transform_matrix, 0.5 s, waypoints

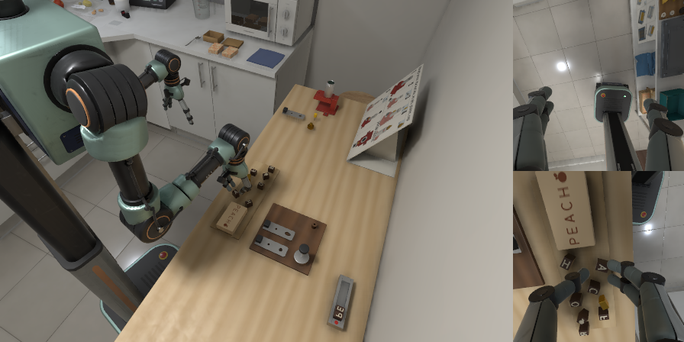R 357 -247 963, 0 0 -100, -16 99 0, 25, tips 0 -22 145, 12 20 147, -12 20 147. L 473 187 989, 0 0 -100, 0 -100 0, 126, tips 0 75 145, 12 -74 147, -12 -74 147. Base. Camera -91 -688 1789, 51 40 -76, 65 -76 3
right matrix: -0.988 -0.156 0.001 0.357 -0.156 0.988 -0.003 -0.247 0.000 -0.003 -1.000 0.963; gripper: 0.025; thumb: 0.000 -0.022 0.145; index: 0.012 0.020 0.147; middle: -0.012 0.020 0.147
left matrix: 1.000 0.000 -0.002 0.473 0.000 -1.000 0.000 0.187 -0.002 0.000 -1.000 0.989; gripper: 0.126; thumb: 0.000 0.075 0.145; index: 0.012 -0.074 0.147; middle: -0.012 -0.074 0.147
base: 0.000 0.000 0.000

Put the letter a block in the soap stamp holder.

right matrix: -0.987 -0.159 -0.001 0.356 -0.159 0.987 -0.004 -0.240 0.002 -0.004 -1.000 0.960
left matrix: 1.000 0.000 -0.001 0.474 0.000 -1.000 0.000 0.186 -0.001 0.000 -1.000 0.989
